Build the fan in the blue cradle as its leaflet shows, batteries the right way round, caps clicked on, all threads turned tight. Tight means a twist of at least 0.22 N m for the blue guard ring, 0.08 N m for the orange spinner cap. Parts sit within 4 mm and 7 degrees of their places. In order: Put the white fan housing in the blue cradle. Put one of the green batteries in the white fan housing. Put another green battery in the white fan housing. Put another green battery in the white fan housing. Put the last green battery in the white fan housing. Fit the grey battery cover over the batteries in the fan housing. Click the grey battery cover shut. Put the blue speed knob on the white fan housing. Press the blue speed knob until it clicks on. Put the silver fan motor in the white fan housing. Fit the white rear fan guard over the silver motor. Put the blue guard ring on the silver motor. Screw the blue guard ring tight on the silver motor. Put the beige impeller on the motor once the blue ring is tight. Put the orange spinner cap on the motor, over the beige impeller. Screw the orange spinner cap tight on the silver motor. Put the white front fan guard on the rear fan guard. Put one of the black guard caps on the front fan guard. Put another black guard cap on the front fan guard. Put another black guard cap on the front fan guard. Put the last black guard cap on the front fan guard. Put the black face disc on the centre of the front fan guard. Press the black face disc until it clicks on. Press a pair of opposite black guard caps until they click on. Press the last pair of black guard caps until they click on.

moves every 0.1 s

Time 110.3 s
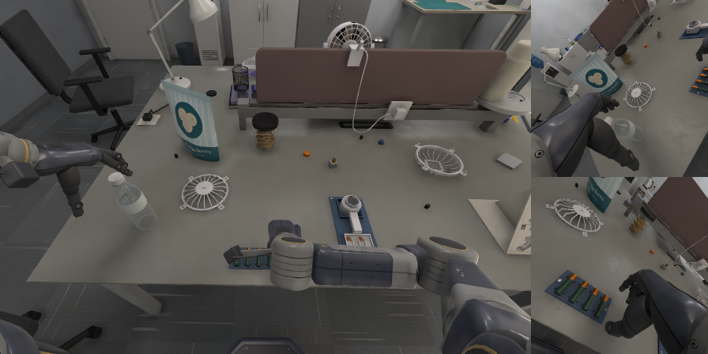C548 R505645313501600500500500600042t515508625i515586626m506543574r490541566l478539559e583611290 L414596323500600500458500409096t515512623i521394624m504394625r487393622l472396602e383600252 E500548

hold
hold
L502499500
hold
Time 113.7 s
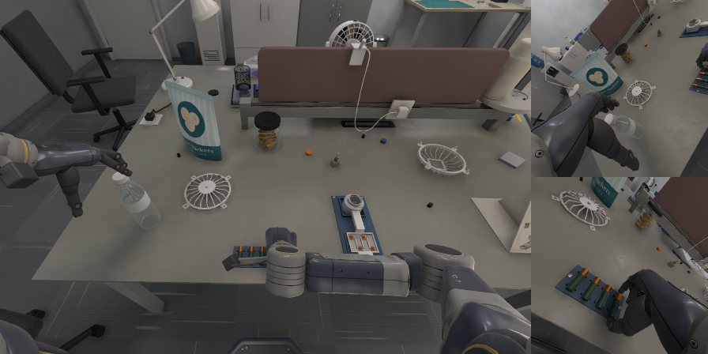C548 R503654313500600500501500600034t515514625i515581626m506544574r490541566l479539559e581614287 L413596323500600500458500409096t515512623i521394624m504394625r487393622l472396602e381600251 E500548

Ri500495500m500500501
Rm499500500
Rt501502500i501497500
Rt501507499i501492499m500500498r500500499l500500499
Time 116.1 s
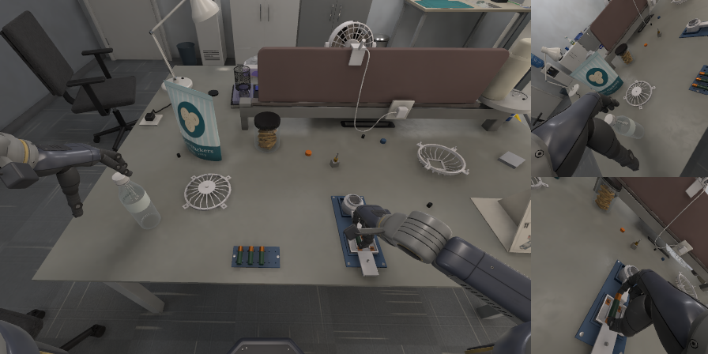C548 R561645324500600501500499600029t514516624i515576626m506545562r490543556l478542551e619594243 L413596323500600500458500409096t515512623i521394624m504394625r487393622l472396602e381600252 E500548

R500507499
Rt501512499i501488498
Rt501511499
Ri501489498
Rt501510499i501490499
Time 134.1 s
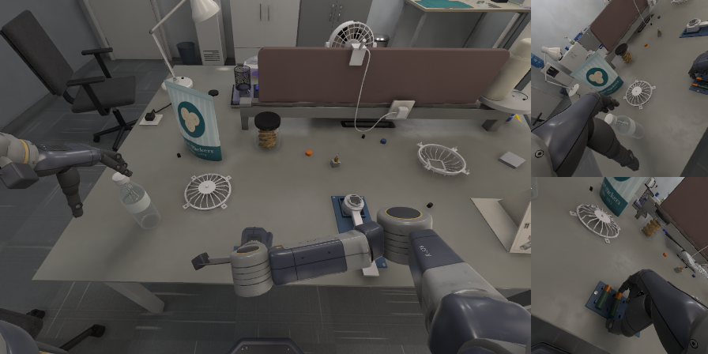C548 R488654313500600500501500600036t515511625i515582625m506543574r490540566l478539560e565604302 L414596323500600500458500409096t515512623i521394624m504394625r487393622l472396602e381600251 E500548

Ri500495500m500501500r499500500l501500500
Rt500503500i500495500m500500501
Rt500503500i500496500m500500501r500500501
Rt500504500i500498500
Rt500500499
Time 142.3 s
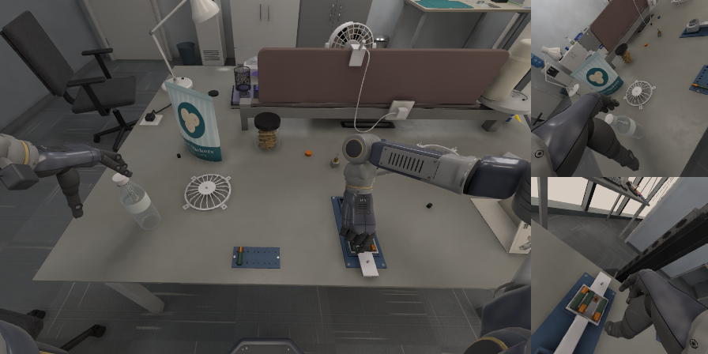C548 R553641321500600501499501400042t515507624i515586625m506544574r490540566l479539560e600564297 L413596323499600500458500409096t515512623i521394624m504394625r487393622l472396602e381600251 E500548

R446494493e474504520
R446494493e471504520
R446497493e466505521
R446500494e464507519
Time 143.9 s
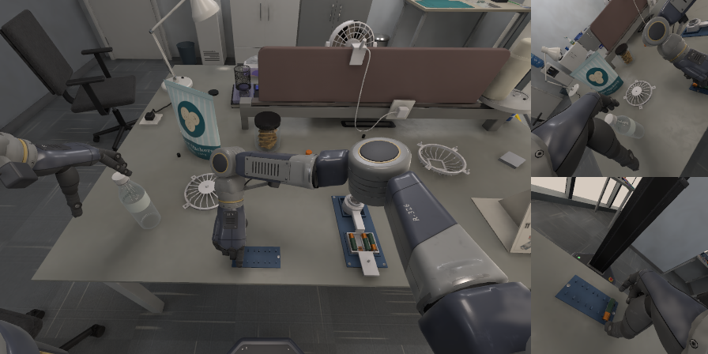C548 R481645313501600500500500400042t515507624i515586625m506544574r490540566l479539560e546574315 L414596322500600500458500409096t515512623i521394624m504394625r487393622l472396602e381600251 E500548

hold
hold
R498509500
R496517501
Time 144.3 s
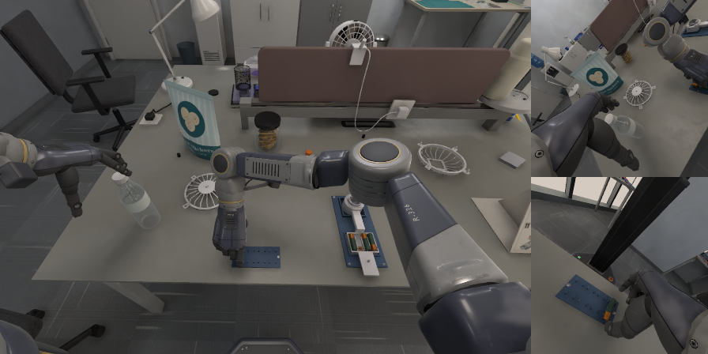C548 R481647313501600500500500400042t515507624i515586625m506544574r490540566l479539560e545575315 L414596323500600500458500409096t515512623i521394624m504394625r487393622l472396602e381600251 E500548

R497518500
R499514499
R501509499
R501506499
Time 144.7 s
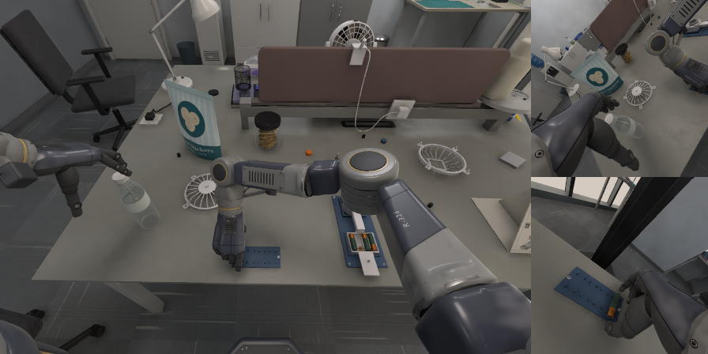C548 R480653313501600500500500400042t515507624i515586625m506544574r490540566l479539560e543579314 L414596322500600500458500409096t515512623i521394624m504394625r487393622l472396602e381600251 E500548

R501503500
hold
hold
hold
Rt500509500i500494500
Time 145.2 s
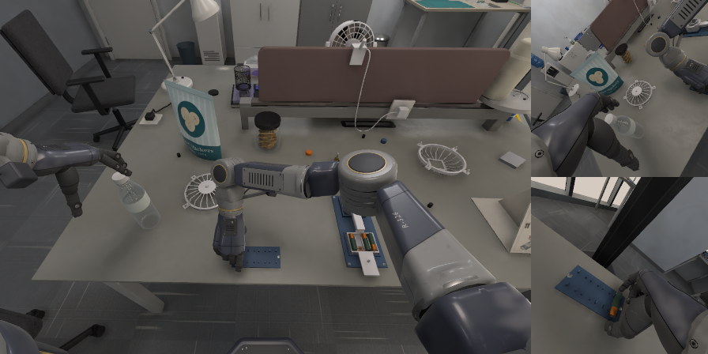C548 R480654314501600500500500400042t515507624i515586625m506544574r490540566l479539560e542579313 L414596322500600500458500409096t515512623i521394624m504394625r487393622l472396602e381600251 E500548

Rt500511500
Rt500505500
Rt500503500i500495500
Rt500502500i500495500
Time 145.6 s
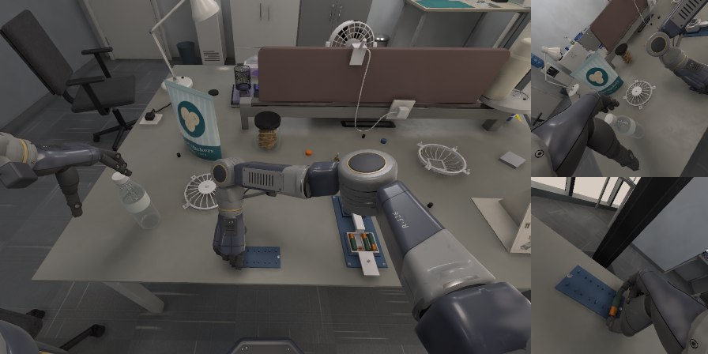C548 R480654314501600500500500400031t515515624i515579625m506544574r490540566l479539560e542579313 L414596322500600500458500409096t515512623i521394624m504394625r487393622l472396602e381600251 E500548

hold
Rt500501500i500498500
Rt501507499i501493499m500500498r500501498l500501499
Rt501513498i501487498m500500497r500500497l501500497
Rt501514498i502486498m500500497r500500497l501501497
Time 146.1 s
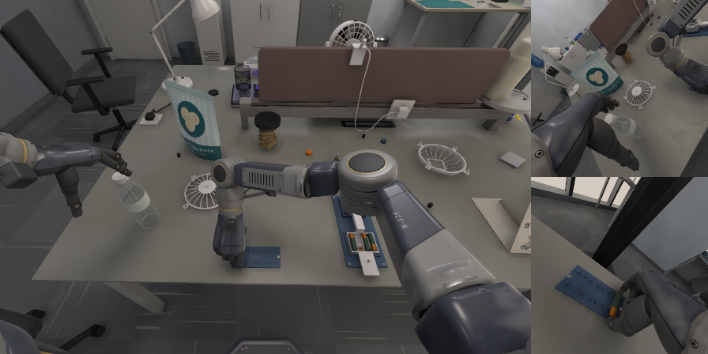C548 R480654314501600500500500400029t515516624i515577625m506544572r490540564l478539558e542579313 L414596322500600500458500409096t515512623i521394624m504394625r487393622l472396602e381600251 E500548

Rt500515498i501485498m500500497r500500497
Rm500500497r500500497l501501498e502511497
Rm500500497l500500498e504522494
R501500498t501515498m500500497r500500497l500500498e502525493
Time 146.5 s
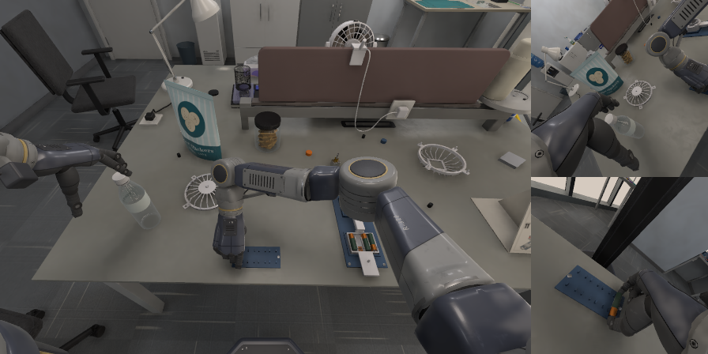C548 R480654314500600500500500400028t515517624i515577625m506544569r490540561l479540555e544584312 L414596323500600500458500409096t515512623i521394624m504394625r487393622l472396602e381600251 E500548

Re501524492
Rt501514498m500500497r500501497l500501498e500523491
Re498522490
R501499499500500500500t501513498i502487498m500500497r500501498l500501498e497521489
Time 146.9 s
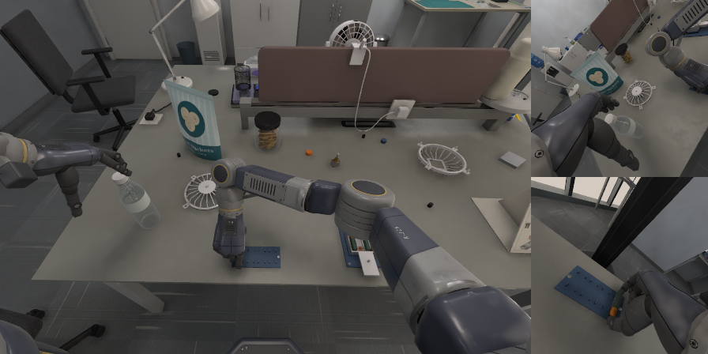C548 R480654313500600500500500400028t515517624i515577625m506544565r490541558l478541553e544594309 L414596322500600500458500409096t515512623i521394624m504394625r487393622l472396602e381600251 E500548

Rm500501498r500501498l500501498e496519489
R502493499t501512498
R503484499500501500500t501514498i501486498m500501499r500501499
R511482500501510500500r499502499
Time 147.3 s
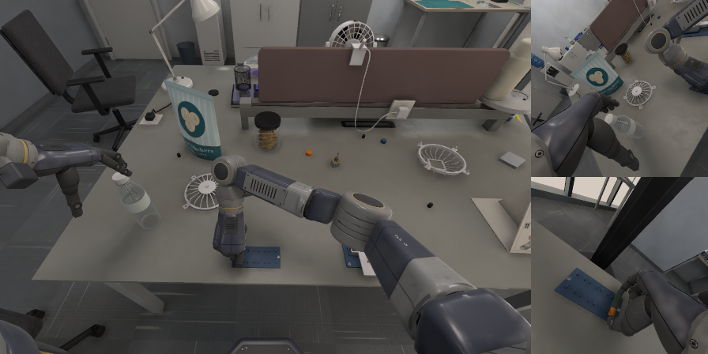C548 R481651314500600500499500400028t515517624i515576625m506545563r490542556l478542551e544599306 L414596323500600500458500409096t515512623i521394624m504394625r487393622l472396602e381600251 E500548

R521487501500522500500
R528491501500530500500t501512498i501488498
R531492501500533500500t501511498i501489498
R531493501500533500500t501510499
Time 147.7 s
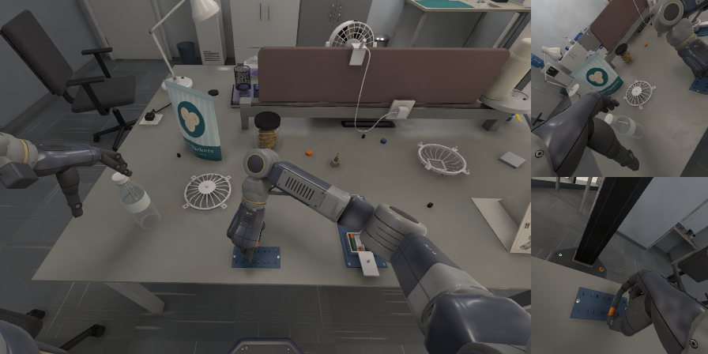C548 R491646314500600500459500409029t515517624i515576625m506545563r490543556l478542551e562606301 L414596322500600500458500409096t515512623i521394624m504394625r487393622l472396602e381600251 E500548

R531493502499533500500i501490499
R531493501499533500500t501512498i501489498
R531493501500532500500
R532493502500532500500
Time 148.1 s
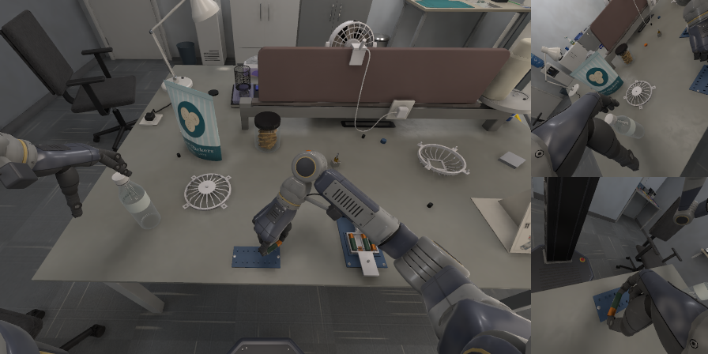C548 R503644315500600499424500435029t515517624i515576625m506545563r490543556l478542551e578615287 L413596323500600500458500409096t515512623i521394624m504394625r487393622l472396602e381600251 E500548

R532493502500533500500
R531494501500533499500t501513498i501487498
R531495501500532499500t501514498i502486498e512515461
R531497503500532500500e507514461
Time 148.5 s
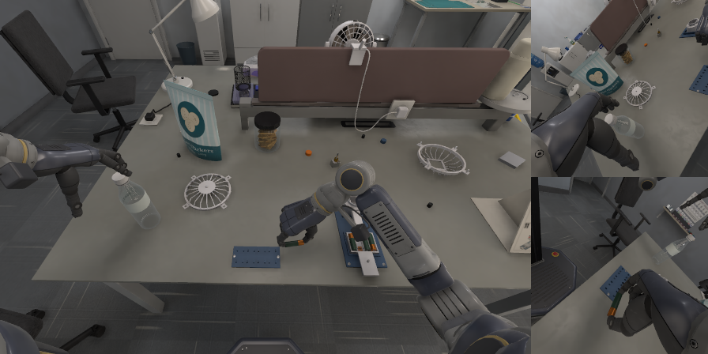C548 R518641317500600500401500486028t515517624i515576625m506545563r490543556l478542551e585623270 L413596323500600500458500409096t515512623i521394624m504394625r487393622l472396602e381600251 E500548

R532499504500532500500t501513498i502487498e500515461
R532501505500533499500e493516463
R532501506500533499500e489515467
R532501507500532499500e485513471
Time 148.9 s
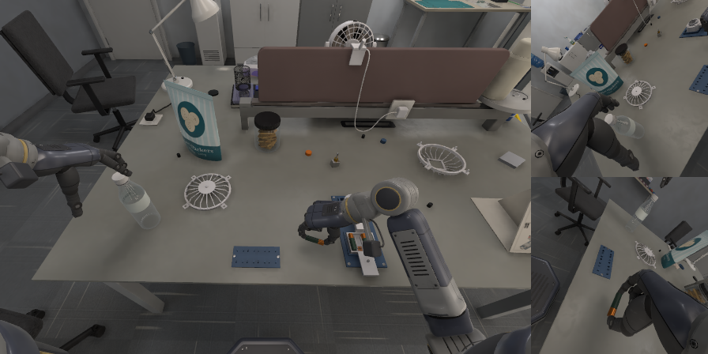C548 R532641319500600500406500535029t515517624i515576625m506545563r490543556l478542551e583630253 L413596323500600500458500409096t515512623i521394624m504394625r487393622l472396602e381600251 E500548

R533501507500532500500e481511474
R533502507500532500500e479510477
R533502507500533499500e478509482
R533501507500533499500e479508487
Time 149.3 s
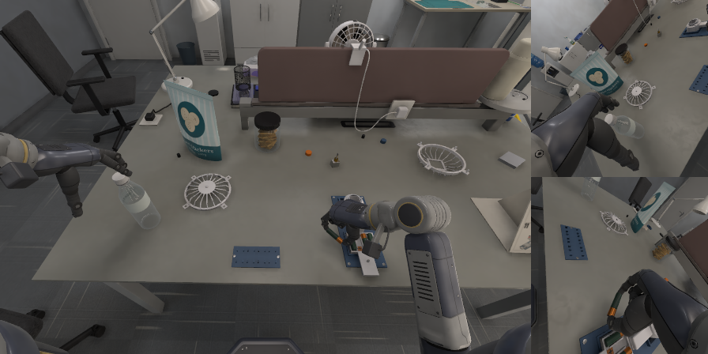C548 R546642323499600500435500576029t515517624i515576625m506545563r490543556l478542551e573634243 L413596323500600500458500409096t515512623i521394624m504394625r487393622l472396602e381600251 E500548

R533501508500532499500e481506491
R532501504500532499500e477505491
R529501498500532499500e470506490
R523503491500528499500e458506490
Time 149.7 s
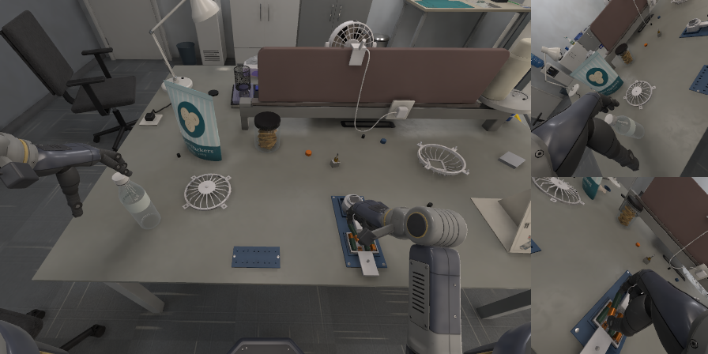C548 R560643325499600500479500598029t515517624i515576625m506545563r490543556l478542551e562637238 L413596323499600500458500409096t515512623i521394624m504394625r487393622l472396602e381600251 E500548

R515505486500522499500e446504491
R508508488500513499500e451500493
R502511494e467499496
R501509498e484499499
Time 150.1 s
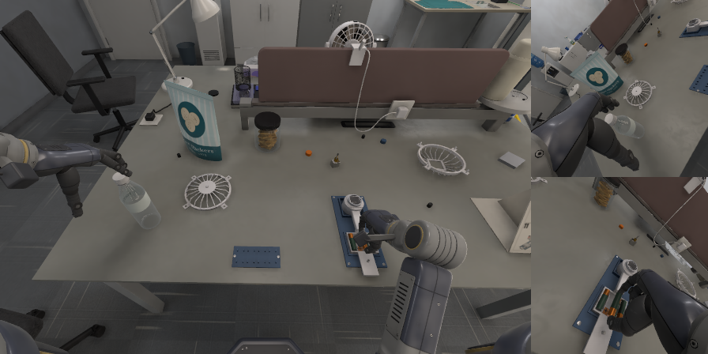C548 R565646321500600500501500600029t515517624i515576625m506545563r490543556l478542551e543637236 L413596323500600500458500409096t515512623i521394624m504394625r487393622l472396602e381600252 E500548

Re495500499
R500501499500500500500
hold
hold
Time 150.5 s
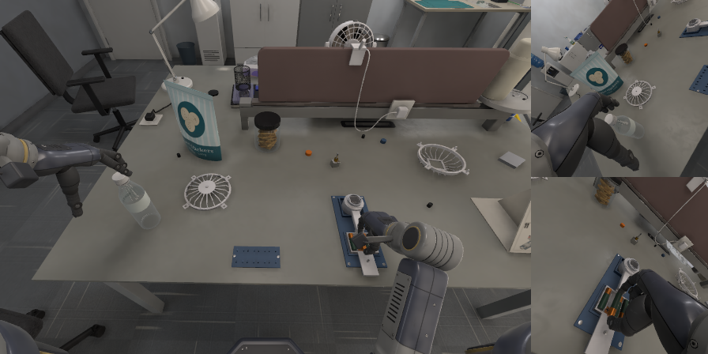C548 R565647321500600500501500600029t515517624i515576625m506545563r490543556l478542551e541637236 L413596323500600500458500409096t515512623i521394624m504394625r487393622l472396602e381600252 E500548

hold
R501503500497499501500
R501506500495498501500
R502508499496499500500
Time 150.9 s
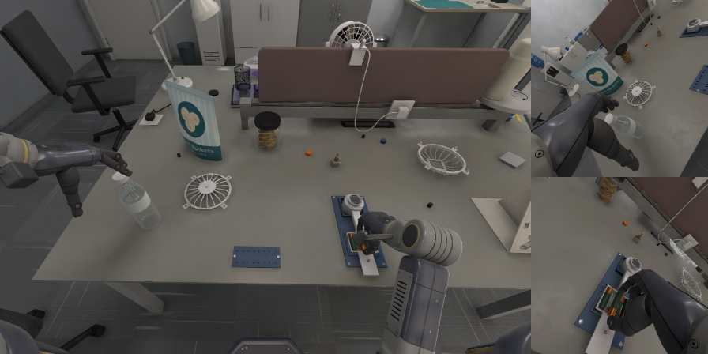C548 R565649321500600496499504600029t515517624i515576625m506545563r490543556l478542551e546638236 L413596323500600500458500409096t515512623i521394624m504394625r487393622l472396602e381600252 E500548

R501508499
R500506499
R500504499
R501502499
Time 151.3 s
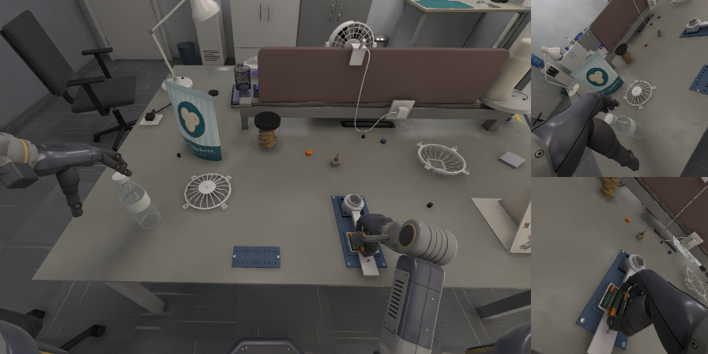C548 R565651321500600495499505600029t515517624i515576625m506545563r490543556l478542551e544637236 L413596323500600500458500409096t515512623i521394624m504394625r487393622l472396602e381600252 E500548

hold
Rt502514498
hold
Rt501511499i500490499
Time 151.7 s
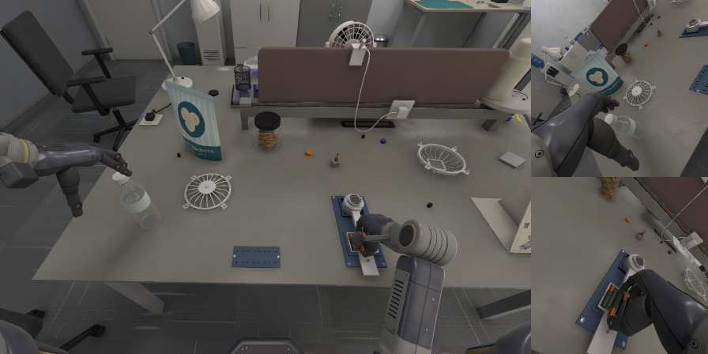C548 R565651321500600495499505600028t516517624i515576625m506545563r490543556l478542551e544637236 L413596323500600500458500409096t515512623i521394624m504394625r487393622l472396602e381600252 E500548

Rt500504500i500496500
Rt499499500i500501500
Rt500498500i501502500
Rt500497500i501503500
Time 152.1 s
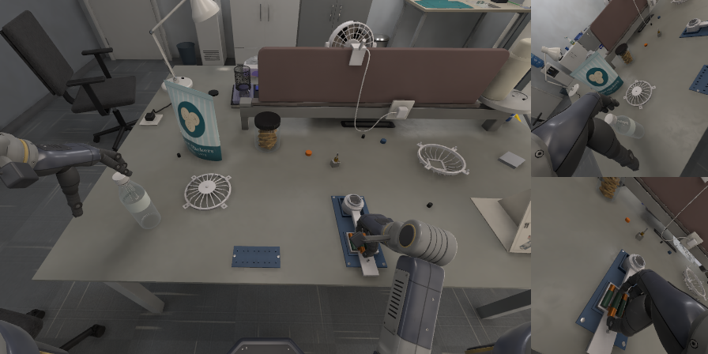C548 R565651321500600495499505600031t515515624i515577625m506545563r490543556l478542551e544637236 L413596323500600500458500409096t515512623i521394624m504394625r487393622l472396602e381600252 E500548

Rt500498500
Rt500498500i500504500
hold
Ri500505500
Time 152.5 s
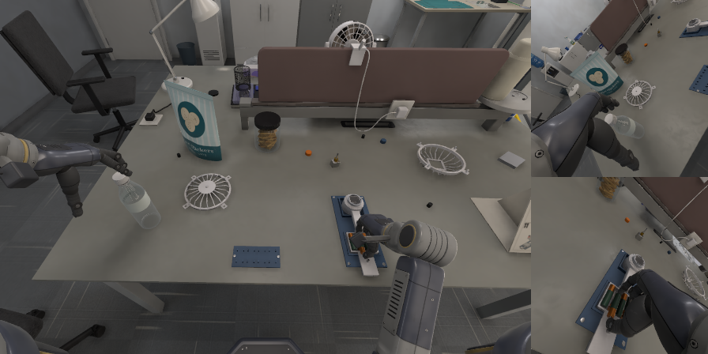C548 R565651321500600495499505600033t515513624i515577625m506545563r490543556l478542551e543637236 L413596323500600500458500409096t515512623i521394624m504394625r487393622l472396602e381600252 E500548

hold
R500501500501500501500i500506500
R500499499507499501500
R500496498513499500500i500507500
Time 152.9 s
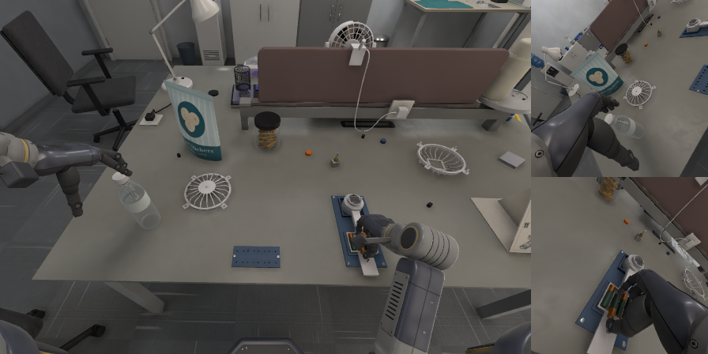C548 R565651321499600499499501600034t515512624i515578625m506545563r490543556l478542551e537637236 L413596323499600500458500409096t515512623i521394624m504394625r487393622l472396602e381600252 E500548

R499495496515500500500
R500495496515500499500
R501497499511500499500i500502500
R502499502506501500500i500498500m500499504r500499502l500499501
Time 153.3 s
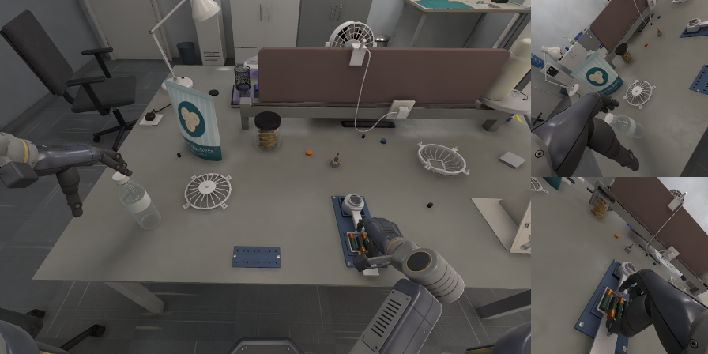C548 R565649320500598518499482598037t515512624i515584625m506545563r490543556l478542551e519630233 L413596323500600500458500409096t515512623i521394624m504394625r487393622l472396602e381600252 E500548

R502500505503501500500i500497500m500499507r501496503l500500503
R501500506501500500500i500497500m500498507r500498506l500499504
Rt500501500m500500506r500499504
Rm500500504r500500503l501498505
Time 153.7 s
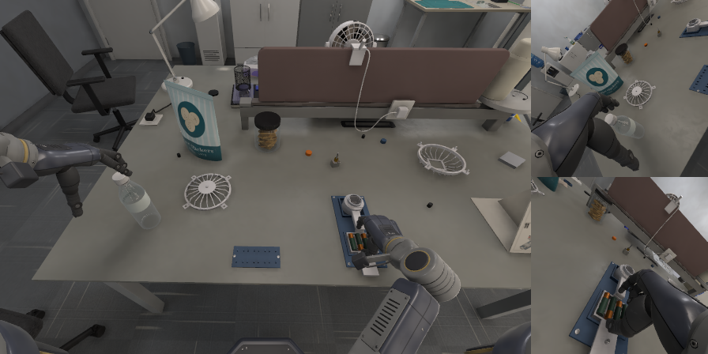C548 R565649323500598522499478598035t515512624i515581625m506543570r490540561l478541555e519631233 L413596323500600500458500409096t515512623i521394624m504394625r487393622l472396602e381600251 E500548

Rm500500503r500500502l501498503
Rm500500502r500500502l501499503
R501499499r500500502
R501493498498500500500m500500501r500500502l500500502
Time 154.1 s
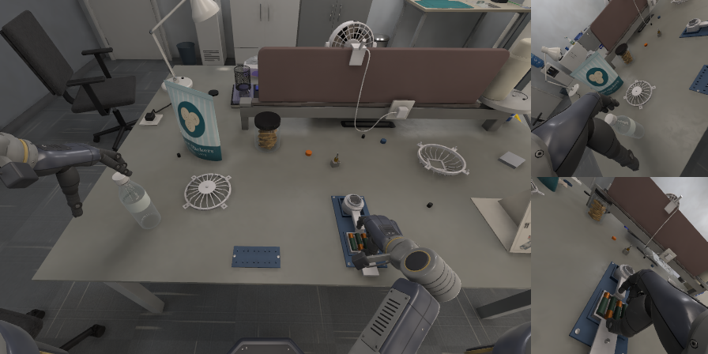C548 R565649323500598522499478598034t515513624i515581625m506544574r490540564l479539558e519631234 L413596323500600500458500409096t515512623i521394624m504394625r487393622l472396602e381600252 E500548

R500488498496500500500r500500502
R500489500491500501500r500500502
R501493503487500501500
R502497503485500500500
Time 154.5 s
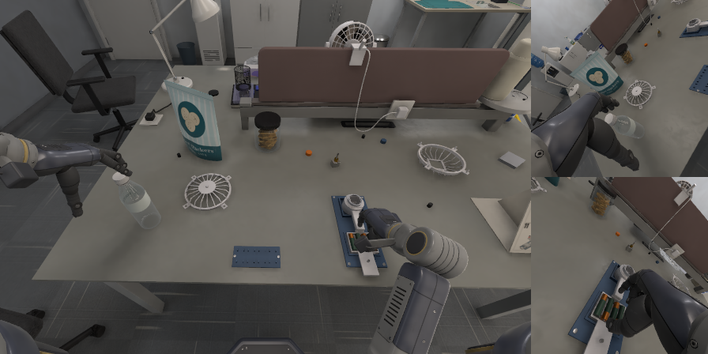C548 R565645323499600510499490600034t515513624i515581625m506543574r490540566l478539560e536636235 L413596323500600500458500409096t515512623i521394624m504394625r487393622l472396602e381600252 E500548

R502499502485500500500
R501498501490500501500
R501498500496500501500
hold
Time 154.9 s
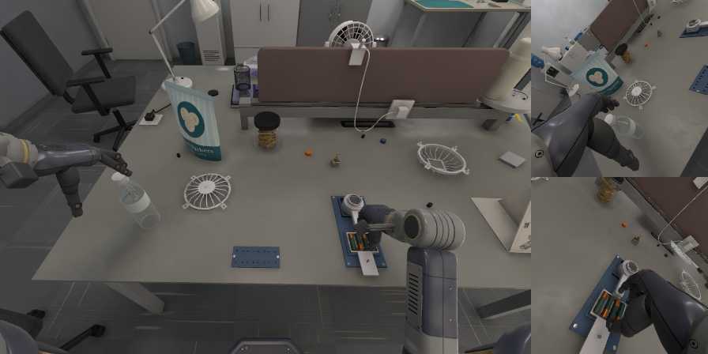C548 R565644323499600494499506600034t515513624i515581625m506543574r490540566l478539560e562637238 L413596323499600500458500409096t515512623i521394624m504394625r487393622l472396602e381600251 E500548

hold
E499500
E487498
E462494
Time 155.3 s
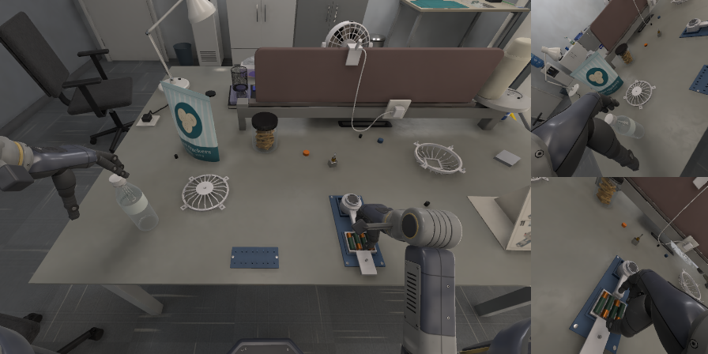C548 R562644325499600494496506600034t515513624i515581625m506543574r490540566l478539560e562637240 L411596320500600500460500408096t515512623i521394624m504394625r487393622l472396602e380600248 E498548

E430488
E398483
E373479
E360478
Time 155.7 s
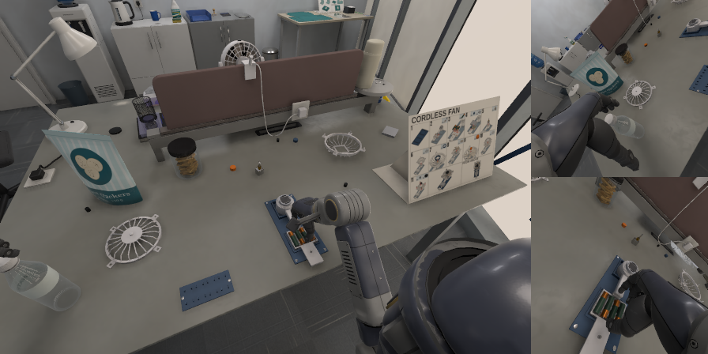C545 R524646341501600495461506592034t515513624i515581625m506543574r490540566l478539560e554638262 L384597283500600500496500400096t515512623i521394624m504394625r487393622l472396602e381601205 E478544

E360478
E373480
E398483
E432489
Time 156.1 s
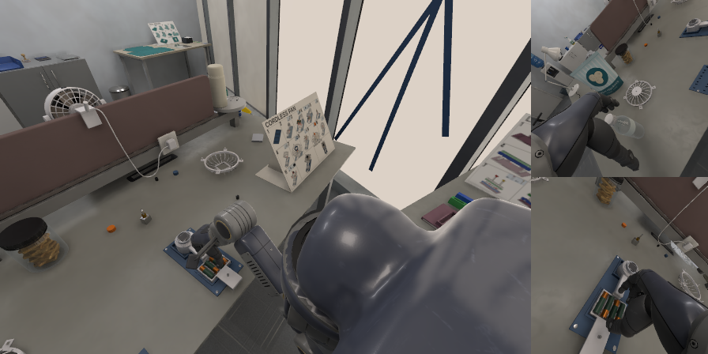C539 R455648335504600496415506553034t515513624i515581625m506543574r490540566l478539560e525640287 L373599207500600499554500416096t515512623i521394624m504394625r487393622l472396602e416603142 E443539

hold
hold
hold
hold
hold
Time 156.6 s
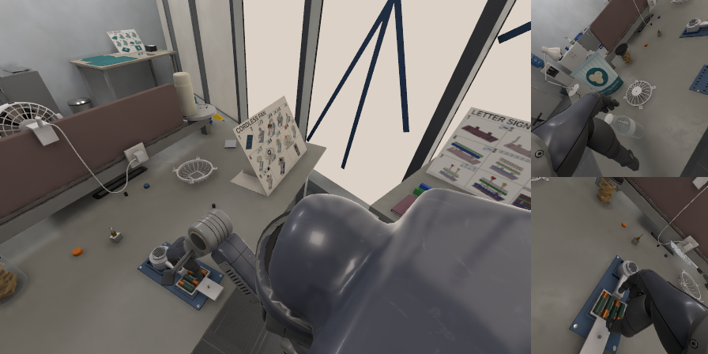C538 R446648331505600497411506546034t515513624i515581625m506543574r490540566l478539560e520641289 L375600197500600499560500420096t515512623i521394624m504394625r487393622l472396602e423604135 E438538

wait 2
E509501
E532505
E564510
E596516
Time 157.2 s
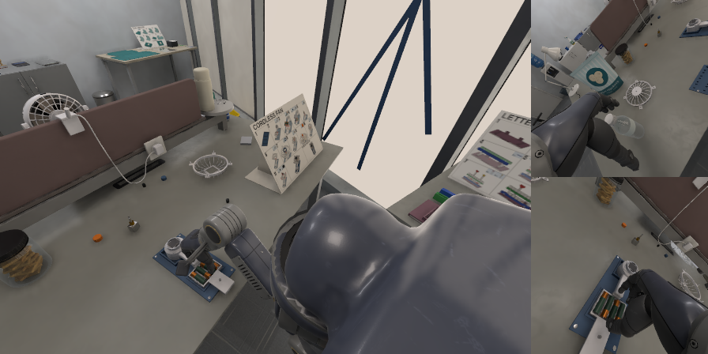C539 R454648335504600496415506552034t515513624i515581625m506543574r490540566l478539560e524640287 L373599206500600499554500416096t515512623i521394624m504394625r487393622l472396602e417603141 E442539

E623520
E638522
E641522
E631521
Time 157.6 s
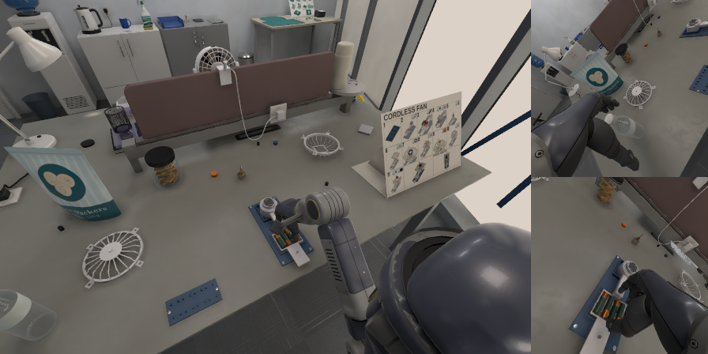C544 R513646343502600495452506588034t515513624i515581625m506543574r490540566l478539560e550639267 L379597272500600500505500400096t515512623i521394624m504394625r487393622l472396602e384601193 E472544

E608518
E575512
hold
hold
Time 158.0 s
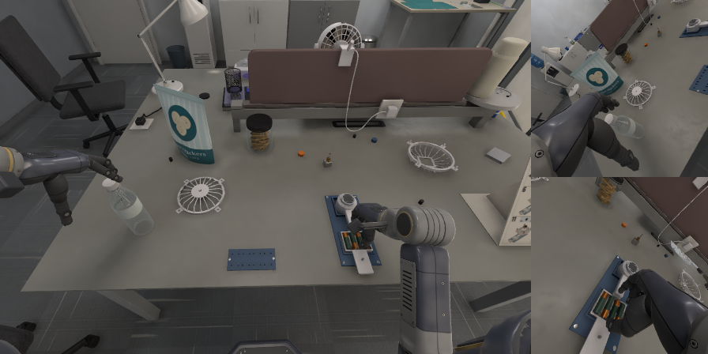C548 R563644325499600494497506600034t515513624i515581625m506543574r490540566l478539560e562637240 L411596321500600500460500408096t515512623i521394624m504394625r487393622l472396602e380600249 E499548

hold
hold
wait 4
Li501500500r500507501l500501501
Li502500500m501500500r500533498l502518507
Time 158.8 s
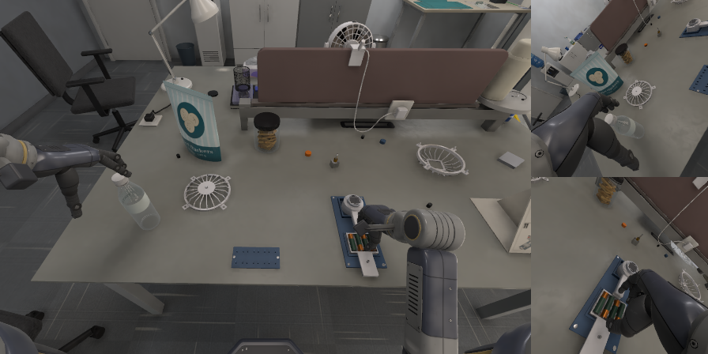C548 R565644323499600494499506600034t515513624i515581625m506543574r490540566l478539560e562637238 L413596323500600500458500409096t515512623i521394624m504394625r487393622l472396602e381600251 E500548

Lm502500500r502562474l505549500
Li502500500r502556453l507563474
Lr503532451l505545454
Ll503517458
